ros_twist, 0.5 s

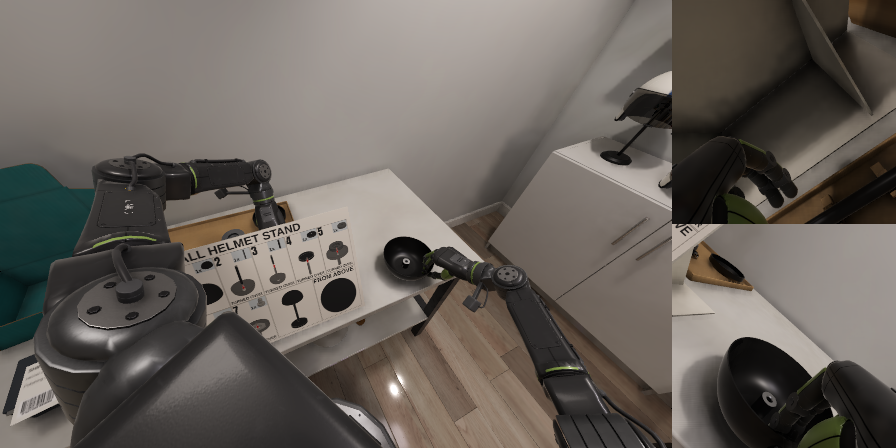R 571 68 49, 10 35 -93, 25 90 36, 0, tips 15 36 123, 23 48 125, 6 51 124, -11 43 56, -22 42 51. L 344 497 86, 5 9 -99, 51 85 10, 30, tips 15 -24 124, 24 -69 125, 6 -69 125, -10 -40 66, -21 -39 60. Base. Head 37 46. Camera 88 51 674, 55 41 -73, 60 -80 0

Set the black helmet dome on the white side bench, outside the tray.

right_twist: {linear: {x: 0.000, y: 0.000, z: 0.000}, angular: {x: 0.00, y: 0.00, z: 0.00}}
right_gripper: {position: 0.020}
right_thumb: {thumb_x: -0.003, thumb_y: -0.032, thumb_z: 0.006}
right_index: {index_x: 0.004, index_y: 0.035, index_z: 0.004}
right_middle: {middle_x: 0.001, middle_y: 0.034, middle_z: 0.005}
right_ring: {ring_x: 0.000, ring_y: -0.002, ring_z: 0.007}
right_little: {little_x: -0.001, little_y: -0.001, little_z: 0.005}
left_twist: {linear: {x: 0.000, y: 0.000, z: 0.000}, angular: {x: 0.00, y: 0.00, z: 0.00}}
left_gripper: {position: 0.030}
left_thumb: {thumb_x: 0.000, thumb_y: 0.000, thumb_z: 0.000}
left_index: {index_x: 0.000, index_y: 0.000, index_z: 0.000}
left_middle: {middle_x: 0.000, middle_y: 0.000, middle_z: 0.000}
left_ring: {ring_x: 0.000, ring_y: 0.000, ring_z: 0.000}
left_little: {little_x: 0.000, little_y: 0.000, little_z: 0.000}
cmd_vel: {linear: {x: 0.000, y: 0.000}, angular: {z: 0.000}}
head: {pan: 0.00, tilt: 0.00}
